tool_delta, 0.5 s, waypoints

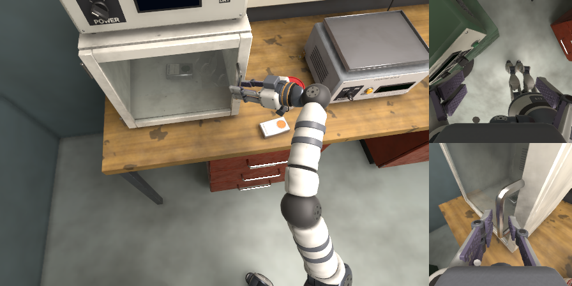R 80 587 453, -75 46 48, 54 0 84, 29. L -156 672 -292, 0 100 0, 51 0 86, 120. Camera 1807, 0 91 41, 100 0 0

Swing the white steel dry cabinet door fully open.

R499500509500500500471 L500500500
